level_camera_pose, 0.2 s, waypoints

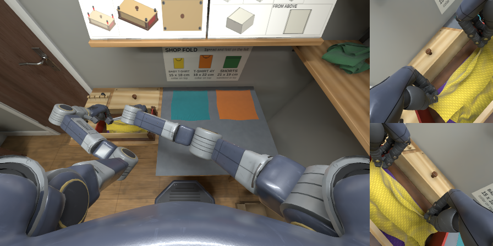R -252 641 389, 0 100 1, -29 0 96, 0, tips 14 49 123, 22 51 126, 5 50 127, -13 47 122, -28 49 110. L -427 640 390, 1 100 0, -26 0 -97, 0, tips 15 -42 125, 21 -52 126, 5 -51 126, -13 -47 121, -28 -49 109. Base. Head 0 60. Camera 725, 0 87 50, 100 0 0
R437660347500600501471500596000t500500500i500500500m500500500r500500500l500500500 L393660347501600500474500403000t500500500i500500500m500500500r500500500l500500500 B500500500 E500500

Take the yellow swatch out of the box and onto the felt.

Rt505531482i496480490m500486493r501501500 L393659347t505461479i498523489m500510494r500499500
